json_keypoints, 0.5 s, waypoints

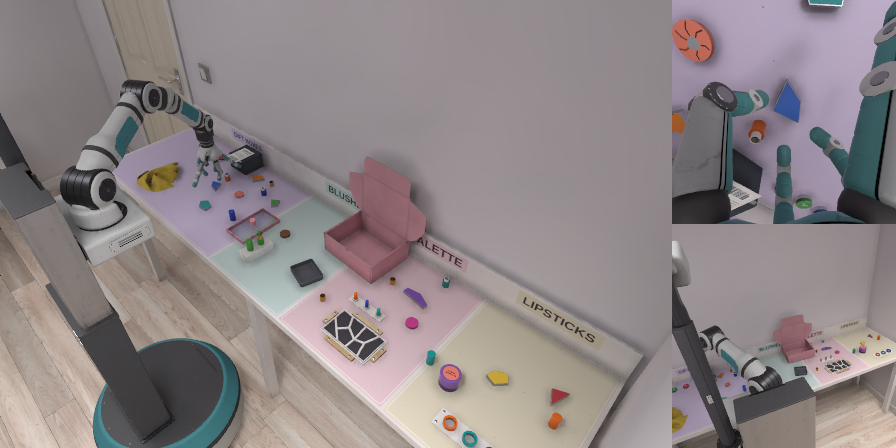R 613 343 71, 0 0 -100, 5 100 0, 62, tips 0 -39 147, 113 -37 129, 23 31 146, -23 32 146, -110 -36 132. Base. Camera -164 -1280 1213, 52 56 -65, 72 -69 -2
{"arm": {"points": [612.3, 343.5, 190.8, 610.4, 302.3, 70.9, 614.7, 384.2, 70.7], "thumb": [0.0, -38.9, 146.8], "index": [113.2, -36.9, 128.8], "middle": [23.1, 31.5, 146.3], "ring": [-23.1, 31.5, 146.3], "little": [-109.8, -35.8, 132.0]}, "base": [0.0, 0.0, 0.000]}

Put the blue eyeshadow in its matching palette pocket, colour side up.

{"arm": {"points": [609.5, 349.0, 129.8, 608.9, 308.0, 9.8, 609.7, 389.8, 9.8], "thumb": [0.0, -38.6, 146.3], "index": [113.2, -36.7, 128.8], "middle": [23.2, 31.5, 146.3], "ring": [-23.2, 31.5, 146.3], "little": [-113.4, -36.9, 128.3]}}
